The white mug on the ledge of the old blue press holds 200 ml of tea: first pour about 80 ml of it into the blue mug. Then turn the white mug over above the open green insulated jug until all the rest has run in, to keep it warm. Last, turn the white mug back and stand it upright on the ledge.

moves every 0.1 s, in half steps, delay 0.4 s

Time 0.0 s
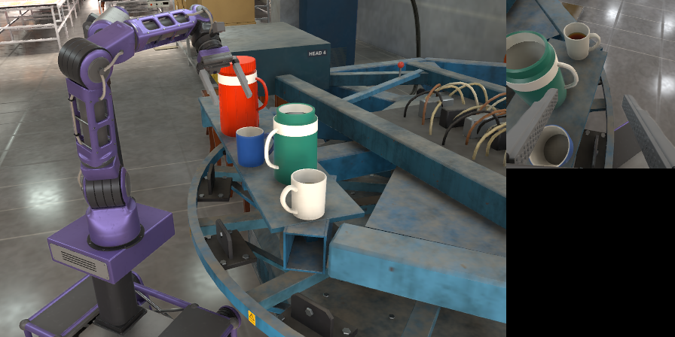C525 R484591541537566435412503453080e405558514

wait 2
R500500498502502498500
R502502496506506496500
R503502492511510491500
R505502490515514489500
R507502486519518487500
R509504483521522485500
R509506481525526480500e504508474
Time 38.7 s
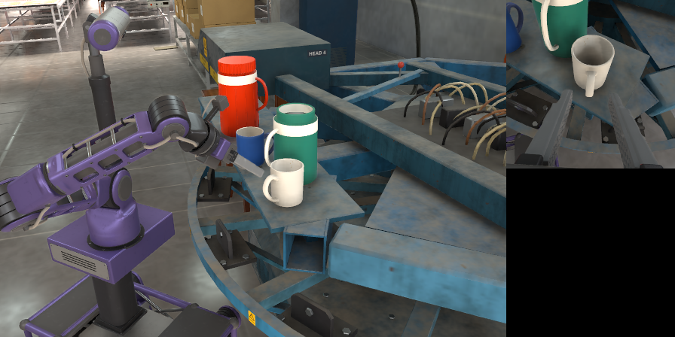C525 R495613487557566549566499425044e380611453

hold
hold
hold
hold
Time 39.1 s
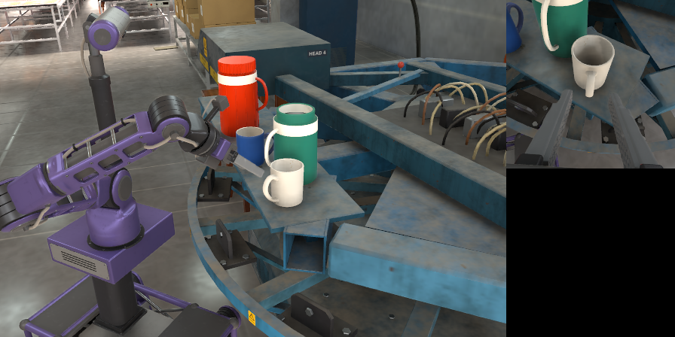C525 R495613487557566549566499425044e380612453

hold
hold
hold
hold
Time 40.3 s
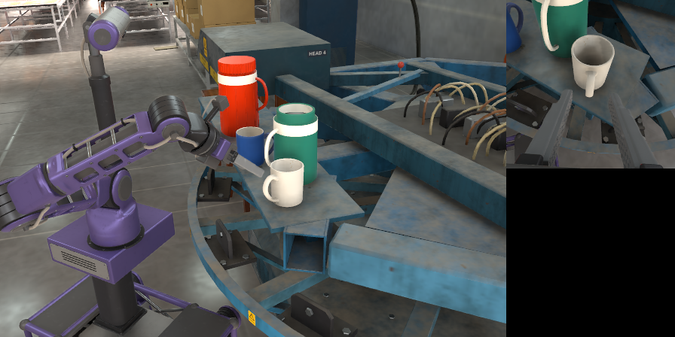C525 R495613487557566549566499425044e380612453

done
